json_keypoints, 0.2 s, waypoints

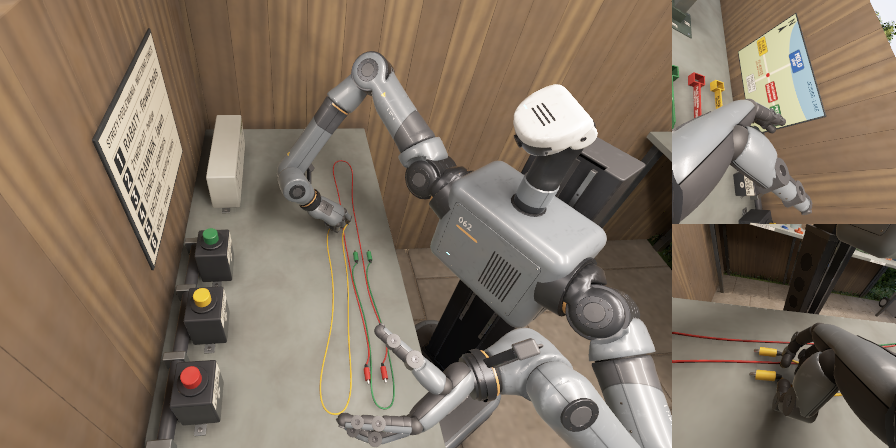R 193 -438 20, -25 -25 -94, -56 82 -8, 6, tips 17 31 107, 25 63 109, 6 44 75, -13 40 67. L 546 97 415, 53 -85 8, -80 -46 39, 96, tips 17 13 122, 29 -106 123, 6 -107 125, -18 -107 121. Base. Camera 727 225 931, -43 -52 -73, -81 58 6
{"right": {"points": [222.5, -407.4, 132.0, 200.3, -448.7, 20.7, 185.6, -427.1, 18.8], "thumb": [17.2, 30.5, 107.4], "index": [25.4, 62.7, 108.6], "middle": [5.6, 43.8, 74.8], "ring": [-13.1, 40.2, 66.7]}, "left": {"points": [483.4, 198.2, 405.4, 500.1, 69.9, 437.2, 592.7, 123.2, 392.0], "thumb": [16.8, 12.7, 121.9], "index": [29.1, -106.0, 123.5], "middle": [5.6, -106.9, 124.6], "ring": [-18.0, -107.0, 121.0]}, "base": [0.0, 0.0, 0.000]}

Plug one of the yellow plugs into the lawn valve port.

{"right": {"points": [222.0, -407.7, 130.9, 199.8, -448.8, 19.7, 185.2, -427.5, 17.7], "thumb": [17.3, 30.4, 107.4], "index": [25.3, 62.8, 108.7], "middle": [5.6, 43.8, 74.3], "ring": [-13.1, 40.2, 66.1]}, "left": {"points": [483.9, 197.7, 405.5, 500.6, 69.3, 437.2, 593.2, 122.6, 392.1]}, "base": [-0.2, 0.0, 0.000]}
